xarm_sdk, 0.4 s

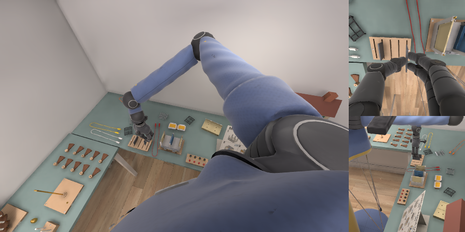R 588 -66 136, 1 1 -100, -72 -69 -1, 0, tips 0 -11 176, 15 10 178, -15 10 178. Base. Camera 124 -41 937, 53 -30 -79, -49 -87 0
arm.set_servo_cartesian([588.4, -65.5, 135.8, -179.5, 0.0, -46.4])
arm.set_gripper_position(0)
arm.move_thumb(0.0, -11.3, 176.1)
arm.move_index(15.2, 9.9, 177.9)
arm.move_middle(-15.2, 10.5, 177.8)
base.move(0.0, 0.0, 0.0)

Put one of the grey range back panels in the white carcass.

arm.set_servo_cartesian([583.3, -95.4, 176.9, -179.6, 0.7, -61.7])
arm.move_thumb(0.0, 0.0, 171.4)
arm.move_index(15.2, 1.4, 174.4)
arm.move_middle(-15.2, 2.2, 174.3)
base.move(0.0, 0.1, 0.0)
